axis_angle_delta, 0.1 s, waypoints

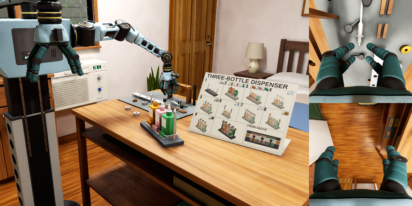R 555 -125 383, 0 0 -100, 0 100 0, 112, tips 19 -66 131, 19 66 131, -19 66 131, -19 -66 131. L 143 749 78, 5 10 -99, -2 -99 -11, 27, tips 19 21 131, 19 -21 131, -19 -21 131, -19 21 131. Base. Camera 1315 -444 548, -70 64 -31, 67 74 1

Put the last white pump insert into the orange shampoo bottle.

right position: 0.0 0.0 0.0; rotation: 0.91 -0.40 -0.06 0.1
left position: -0.3 0.6 -0.6; rotation: 0.33 0.11 -0.94 3.3; gripper: 2.6; thumb: 0.0 0.0 0.0; middle: 0.0 0.0 0.0; ring: 0.0 0.0 0.0
base: 0.0 0.0 0.0
